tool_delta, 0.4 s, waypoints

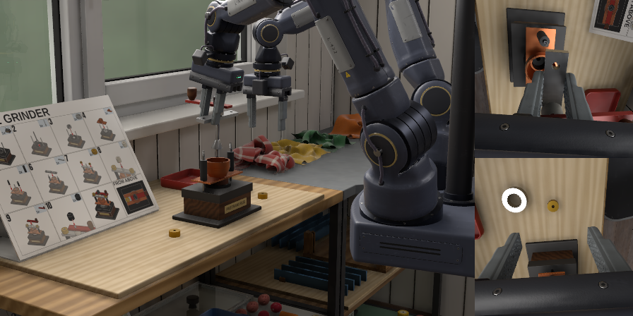R 72 321 1839, 0 100 0, 84 0 -55, 73. L -62 274 1660, -17 98 10, -82 -20 54, 21. Base. Camera 520, 0 22 98, 100 0 0

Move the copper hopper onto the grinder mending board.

R454496506 L526507452502500500479 B500500500
